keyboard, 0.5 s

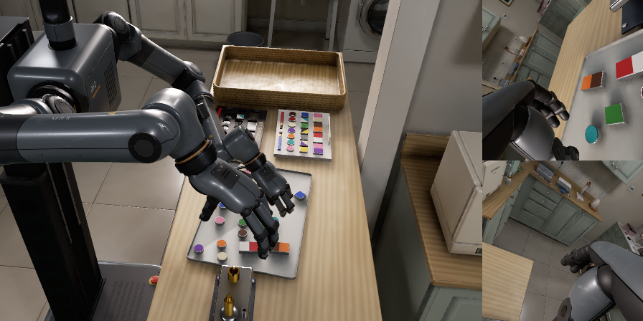R 6 583 540, 0 100 0, 91 0 -41, 96, tips 17 -13 122, 29 106 123, 6 107 125, -18 107 121. L 126 969 977, 32 94 10, -60 12 79, 39, tips 16 -19 124, 26 -74 125, 6 -74 124, -13 -40 66. Base. Camera 1033, 1 63 77, 100 -2 0

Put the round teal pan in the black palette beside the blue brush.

L> d2 r1 k7 j15
